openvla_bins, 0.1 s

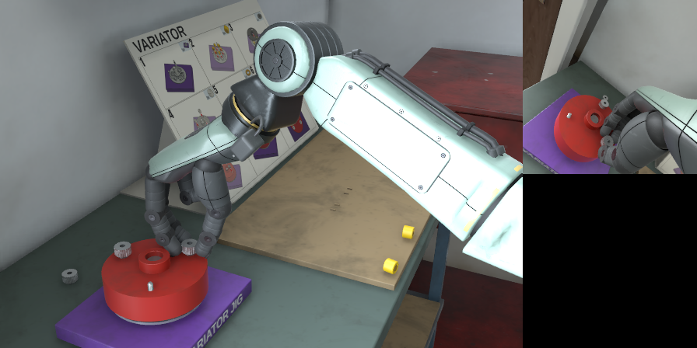R -83 80 729, 0 90 43, -91 -17 37, 13, tips 19 41 148, 31 73 150, 8 74 149, -13 50 68. Camera 1278, 0 -90 -43

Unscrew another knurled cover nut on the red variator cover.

128 128 127 127 148 137 30 128 128 128 128 129 128 128 129 128 128 128 128
